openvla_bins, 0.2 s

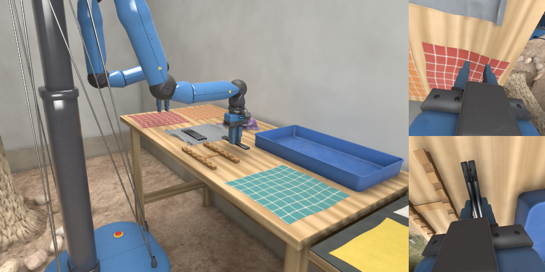R 131 19 1286, -2 95 32, 84 -16 52, 23. L -220 -142 1595, -2 94 33, -84 16 -52, 33. Base. Camera 478, 1 -95 -32

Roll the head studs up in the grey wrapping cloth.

125 121 131 128 128 128 0 128 128 128 128 128 128 90 128 128 128
